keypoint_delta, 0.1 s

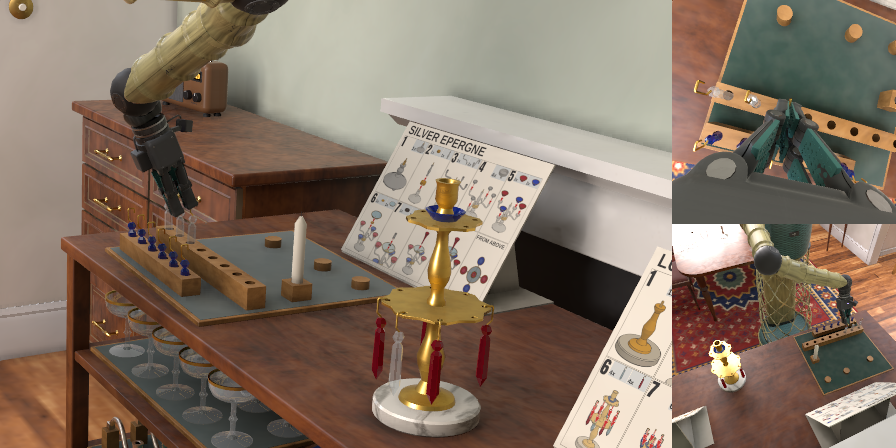R -251 528 2020, 35 91 22, 52 0 -85, 1. Base. Camera 657, 2 26 96, 100 -7 0

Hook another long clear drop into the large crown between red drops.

R499495500503500496498500504 B500500500
